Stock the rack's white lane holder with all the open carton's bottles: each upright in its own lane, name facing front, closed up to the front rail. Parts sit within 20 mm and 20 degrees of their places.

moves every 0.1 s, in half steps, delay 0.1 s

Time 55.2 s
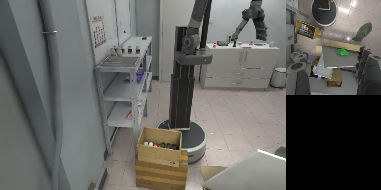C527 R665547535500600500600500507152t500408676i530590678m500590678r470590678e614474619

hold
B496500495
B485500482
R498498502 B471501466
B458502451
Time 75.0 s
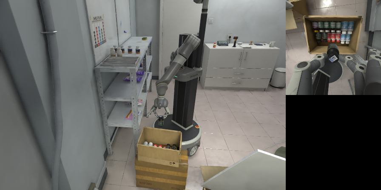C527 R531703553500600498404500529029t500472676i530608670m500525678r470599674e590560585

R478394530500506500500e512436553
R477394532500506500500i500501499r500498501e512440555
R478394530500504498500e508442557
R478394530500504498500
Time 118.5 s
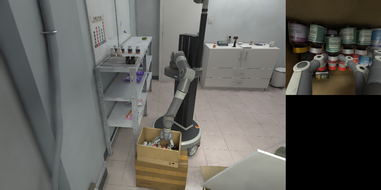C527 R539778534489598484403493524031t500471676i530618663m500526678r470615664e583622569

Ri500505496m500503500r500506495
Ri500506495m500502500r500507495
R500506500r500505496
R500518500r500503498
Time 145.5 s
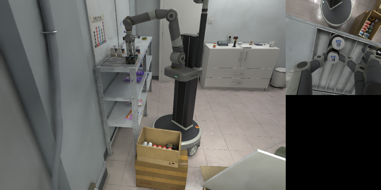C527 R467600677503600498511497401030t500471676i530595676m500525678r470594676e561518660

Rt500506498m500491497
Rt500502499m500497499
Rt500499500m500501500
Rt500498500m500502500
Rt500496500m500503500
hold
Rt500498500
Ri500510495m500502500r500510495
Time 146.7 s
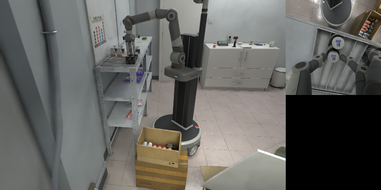C527 R467597677503600498511497401039t500467676i530611667m500530678r470609669e561518660

R516444451498492500500i500508494r500511491
R527468414498488500500r500507494
R535490386498484502500i500503498
R540502375498480502500r500502498
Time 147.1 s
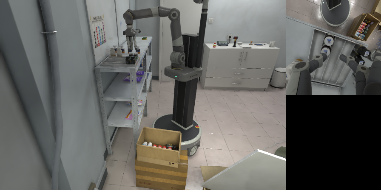C527 R470586667502600497516497401039t500467676i530624658m500530678r470622659e567516663

R544504375496480500500
R542504375496482500500i500501498
R542502373496482502500
R544502375496480502500i500503497
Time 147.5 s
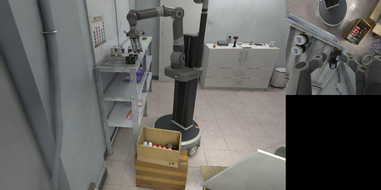C527 R479587639502600496530495405039t500467676i530623659m500530678r470624657e574516667

R544504377496480502500
R542510377496480502500
R544518377496480502500
R541538383496480502500i500504496
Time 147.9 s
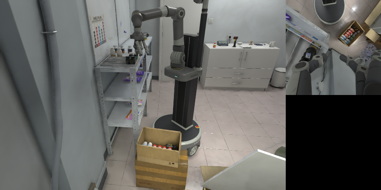C527 R489588612501600494544495411040t500467676i530622660m500530678r470624657e574516664

R537558391496480502500
R532576400494480504500
R531590410494480504500
R528602424496482504500
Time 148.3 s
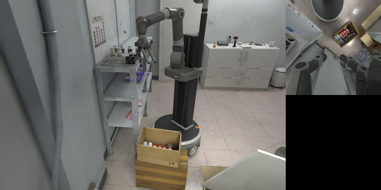C527 R498600587500600493558494419040t500467676i530622660m500530678r470624657e572516656

R521612435496482504500
R516620447494480504500e486514447
R516622455494480504500
R515624457496480506500
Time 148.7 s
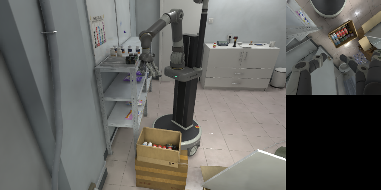C527 R503624572500600491569494428040t500467676i530622660m500530678r470624657e568519644

R513624459496482506500
R515626459496482504500
R515624459496480504500
R515626459496482504500
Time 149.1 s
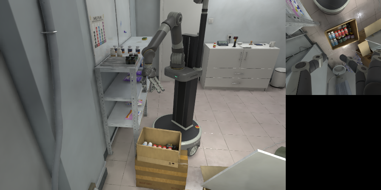C527 R507651562499599489579494439040t500467676i530622660m500530678r470624657e562525629

R515626461496482506500e468550425
R515626461496482506500e466556425
R517624459496482504500e462564429
R515624459496484504500
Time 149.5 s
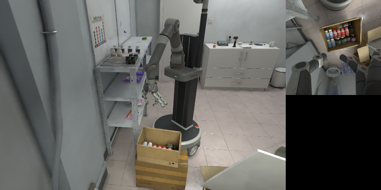C527 R511678553498599487587496450040t500467676i530622660m500530678r470624657e555536612

R515624459496484506500
R517624459496484506500
R517626461496484504500
R515626461496484504500
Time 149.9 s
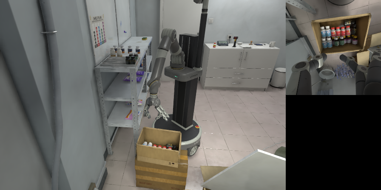C527 R516706543497599486592497462040t500467676i530622660m500530678r470624657e547554597

R513624461496484506500
R513620469498486506500
R510614479498490504500
R503604488
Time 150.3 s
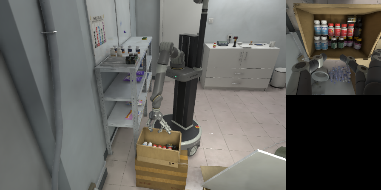C527 R520733535496599485596500472040t500467676i530622660m500530678r470624657e543576585

R498598496
R496594502498498502500
R494590504
R494576504
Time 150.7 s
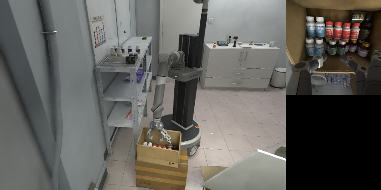C527 R521755533496599484597500475040t500467676i530622660m500530678r470624657e540596580

R496560502498500500500
R498534502
hold
hold
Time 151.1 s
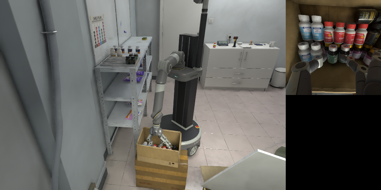C527 R520768533496599484597500475040t500467676i530622660m500530678r470624657e539608579

hold
R498500500500508500500
R500504500500516500500
R500520500500518500500
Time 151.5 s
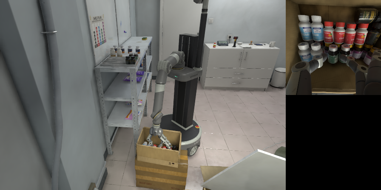C527 R520768533496598483596500473040t500467676i530622660m500530678r470624657e539608579

R500538500500518500500e521536488
R500546502
R500546500
R494536502500500502500
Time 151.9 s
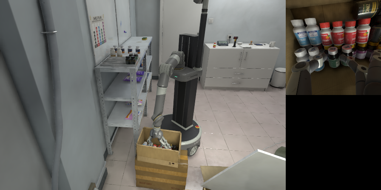C527 R520775533494599484592499462040t500467676i530622660m500530678r470624657e542615577

R496526502
R498520502
R498520502
Rm500503501
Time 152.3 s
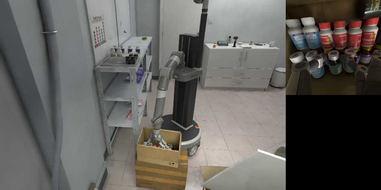C527 R519781533493598484592500462037t500467676i530622660m500528677r470624657e542621577

Rm500505501
R502508500
Rm500506502
hold
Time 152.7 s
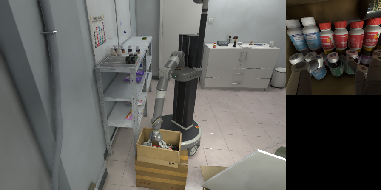C527 R519782533494598483592499462037t500468676i530622660m500528677r470624657e541622578

Rm500506502
R502508500502496502500t500499500m500506502
R502508498502492502500m500507502
R504508498502492504500
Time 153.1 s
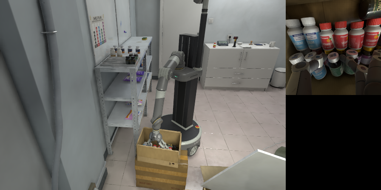C527 R519782533494598483593499463037t500468676i530622660m500528678r470624657e540622578

R504508498502490504500m500508502
R502508498502490504500t500498501
R502508498502490504500t500497501
R502508498502490504500m500509501
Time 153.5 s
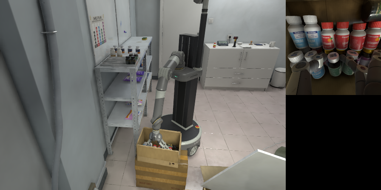C527 R519782533494598483595500469036t500469675i530622660m500528678r470624657e540623578

R502508498502490502500t500496501
R502508498502488502500t500495501m500510501
R502506498502488504500
R502506498502490504500m500510502
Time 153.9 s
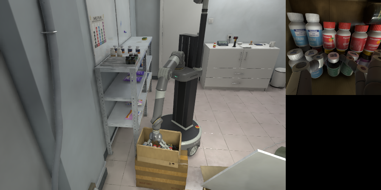C527 R519782533494598483597501474036t500469675i530622660m500529678r470624657e540623579

R500508498502490504500t500494501m500510502
Rm500510502
hold
Rt500494501
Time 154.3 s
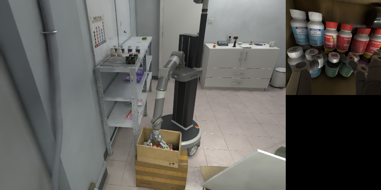C527 R519782533494598483598503481038t500469676i530622660m500530678r470624657e540623578

Rt500493501
hold
R500506498
Rt500492501
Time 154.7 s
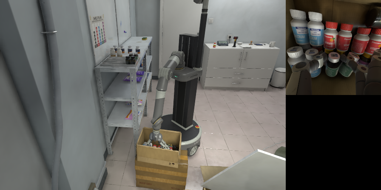C527 R519782533494598483598503481038t500469675i530622660m500530678r470624657e541623578

Rt500492502
hold
Rt500500501i500503497m500500501
Rt500504500m500496500
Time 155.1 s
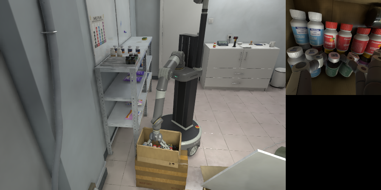C527 R519782533494598483598503481039t500468676i530622660m500530678r470624657e541623578

Rt500505500m500495500
Rt500505500m500501500
R502504498t500501500m500497499
Rt500502499i500501499m500494498r500496504
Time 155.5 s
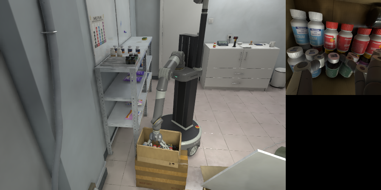C527 R519782533493598484598504482032t500472676i530621660m500528679r470624657e541623578

Ri500499501r500494505
Ri500498502m500495499r500493506
R500500498502500500500i500498501r500492506
R500480500504500498500i500498501r500493506
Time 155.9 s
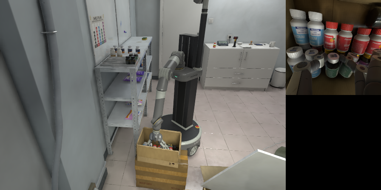C527 R519782533493598484598504482031t500471676i530619662m500526678r470619661e541623578

R500460498508500497500
R498454496518500495500i500495504r500496503
R499456492529500492500i500494504r500502498e546492482
R497454488533500491500
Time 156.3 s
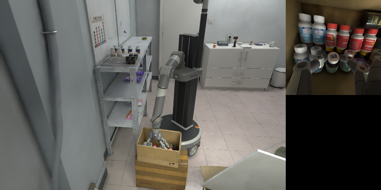C527 R519774533497600494598502482032t500471676i530615665m500526678r470612668e543618577

R497448486531500488500r500501499
R494432479529500490500r500497502
R492416471525502492500r500496503
R494404475512502497500r500497502
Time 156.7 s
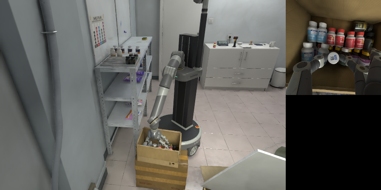C527 R518761529504599515598499483032t500471676i530611667m500526678r470613666e549619575

R495400488496500502500
R498396496484500505500e520376500
R500400502480500504500e519372512
R502418504482500505500
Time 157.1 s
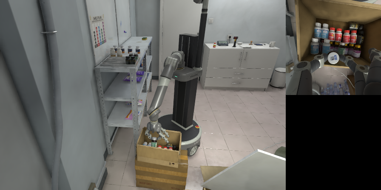C527 R517740527503600509598499482032t500471676i530611667m500526678r470611668e551601574

R498438504486500505500
R500466502492500503500
R502488500
hold
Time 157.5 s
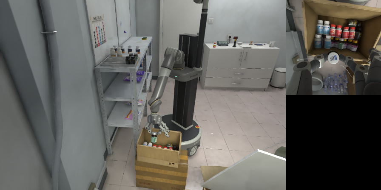C527 R517729527500600500598500482032t500471676i530611667m500526678r470611668e552583578

hold
hold
hold
R493474509500506498500
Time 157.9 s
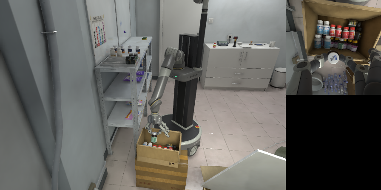C527 R517729527500600500598500482032t500471676i530611667m500526678r470611668e553583578

R488444521500514498500t500505499i500499501m500492498r500499501
R483414533498520498500t500507498i500493504m500488497r500494503
R483398539498524496500t500508498i500492505r500493504e505416539
R479386542500528496500i500492505r500492504
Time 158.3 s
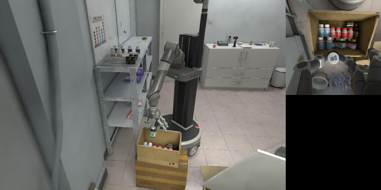C527 R515715532501600499596499471030t500472676i530607670m500525678r470607670e552573582

R476382546502530496500t500508498i500492504r500492504
R476382546502530494500i500493504m500488496r500492504
R476380546502530494500i500494503r500493503e516426555
R476380546502530494500e522432556
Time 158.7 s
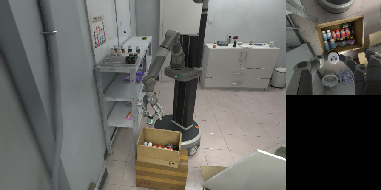C527 R510689542504600498587496451030t500472676i530598675m500525678r470598674e554553594

R478380546504532496500
R478380546506538498500
R478380546506544500500
R480380547508552505500
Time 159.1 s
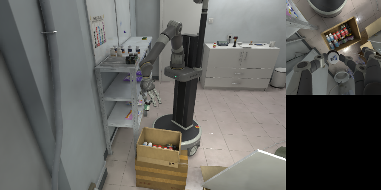C527 R505663552505600498571495429030t500472676i530596676m500525678r470595676e560539607

R482380547509558507500e544458548
R482380545509562509500e542464548
R482380545507564511500e536468549
R480380547507564511500e532470551
